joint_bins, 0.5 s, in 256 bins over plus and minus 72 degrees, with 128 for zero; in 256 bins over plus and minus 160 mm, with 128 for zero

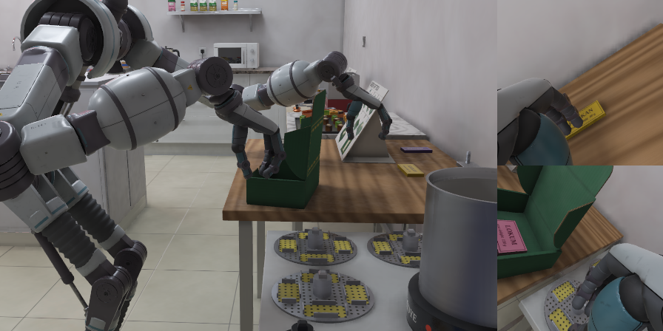R joints 24 63 8 131 64 -73 10, 558 -363 194, 0 0 -100, 91 41 1, 21, tips 21 37 153, 30 78 154, 6 79 154. L joints 81 27 -42 86 31 -81 34, 907 150 183, 2 -1 -100, -100 2 -2, 81, tips 21 -7 153, 30 -109 154, 5 -109 154. Torso joints 428. Base. Camera 596 -1488 492, -5 97 -25, 100 5 -1

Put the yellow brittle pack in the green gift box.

128 128 128 128 128 128 128 44 128 128 128 128 128 128 128 128 128 142 111 127 79 126 150 114 175 128 128 128 128 128 128 128 128 128 128 128 128 128
